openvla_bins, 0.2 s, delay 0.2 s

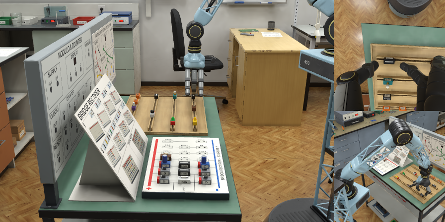R 129 -112 1865, 1 94 35, -4 35 -93, 57, tips 0 -41 175, 30 117 164, 0 39 178, -30 125 157. Camera 630, -1 -94 -35

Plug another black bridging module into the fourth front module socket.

127 138 132 128 129 128 80 128 131 128 128 130 126 128 126 128 128 128 128
